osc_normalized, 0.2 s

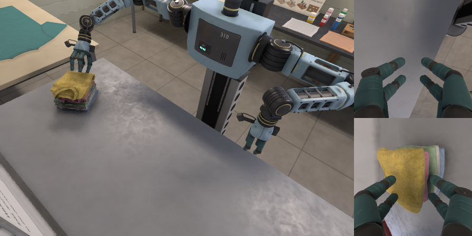R 471 -494 125, 61 37 -70, -60 -37 -71, 58, tips 19 -37 131, 19 37 131, -19 37 131, -19 -37 131. L 318 339 151, 0 0 -100, -97 -26 -1, 27, tips 19 22 131, 19 -21 131, -19 -21 131, -19 21 131. Base. Camera 886 377 787, -56 -38 -74, -63 77 9

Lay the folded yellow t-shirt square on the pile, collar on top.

[-0.011, -0.021, 0.044, -0.004, 0.027, -0.001, -0.04, 0.000, 0.000, 0.000, 0.000, 0.000, 0.000, 0.000, 0.000, 0.000, 0.000, 0.000, 0.000, 0.000, 0.000, 0.000, 0.000, 0.000, 0.000, 0.52, 0.000, 0.000, 0.000, 0.000, 0.000, 0.000, 0.000, 0.000, 0.000, 0.000, 0.000, 0.000, 0.000, 0.000, 0.000]
